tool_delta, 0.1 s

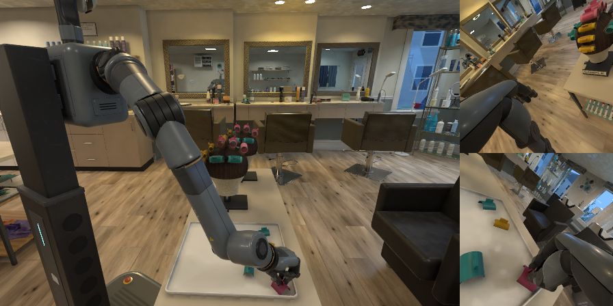R 142 530 491, 12 99 7, 84 -14 53, 1, tips 17 35 124, 24 53 125, 6 53 125, -13 40 66. L -394 235 1266, 0 100 0, -51 0 -86, 96, tips 17 13 122, 29 -106 123, 6 -107 125, -18 -107 121. Base. Camera 568, 0 30 95, 100 1 0

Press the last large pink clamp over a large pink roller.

R500500498500500500499t501514495i499492496m500494497r500500497 B500500500
